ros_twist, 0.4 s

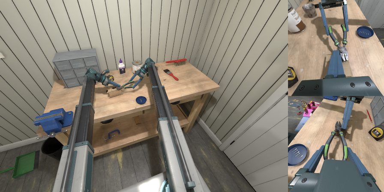R 846 -196 947, -10 73 -68, 99 15 1, 75. L 858 -86 952, 0 -75 -66, -100 -1 0, 0. Camera 39 -28 1575, 69 -24 -68, -33 -94 0

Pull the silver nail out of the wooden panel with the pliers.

right_twist: {linear: {x: 0.000, y: 0.000, z: 0.009}, angular: {x: 0.04, y: 0.00, z: 0.00}}
right_gripper: {position: 0.066}
left_twist: {linear: {x: 0.000, y: 0.001, z: 0.000}, angular: {x: 0.00, y: 0.00, z: 0.00}}
left_gripper: {position: 0.000}
